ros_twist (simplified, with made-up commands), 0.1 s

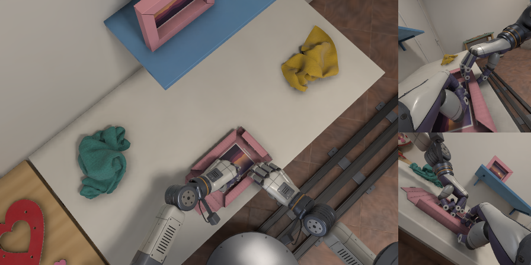R 355 -229 806, 60 5 -80, 80 7 60, 23, tips 15 28 124, 21 66 125, 4 67 125, -12 66 121, -27 68 109. L 391 -186 794, -32 -36 -88, -12 93 -34, 0, tips 21 -44 80, 18 -46 124, 6 -44 74, -10 -40 66, -23 -39 60. Base. Camera 390 -26 1816, 18 -16 -97, -67 -75 0

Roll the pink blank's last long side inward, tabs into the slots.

right_twist: {linear: {x: 0.007, y: 0.000, z: -0.007}, angular: {x: 0.01, y: 0.09, z: 0.00}}
right_gripper: {position: 0.020}
right_thumb: {thumb_x: 0.000, thumb_y: 0.000, thumb_z: 0.000}
right_index: {index_x: 0.000, index_y: 0.000, index_z: 0.000}
right_middle: {middle_x: 0.000, middle_y: 0.000, middle_z: 0.000}
right_ring: {ring_x: 0.000, ring_y: 0.000, ring_z: 0.000}
right_little: {little_x: 0.000, little_y: 0.000, little_z: 0.000}
left_twist: {linear: {x: 0.000, y: 0.000, z: 0.000}, angular: {x: 0.00, y: 0.00, z: 0.00}}
left_gripper: {position: 0.000}
left_thumb: {thumb_x: 0.000, thumb_y: 0.000, thumb_z: 0.000}
left_index: {index_x: 0.001, index_y: -0.011, index_z: 0.001}
left_middle: {middle_x: 0.000, middle_y: 0.000, middle_z: 0.000}
left_ring: {ring_x: 0.000, ring_y: 0.000, ring_z: 0.000}
left_little: {little_x: 0.000, little_y: 0.000, little_z: 0.000}
cmd_vel: {linear: {x: 0.000, y: 0.000}, angular: {z: 0.00}}
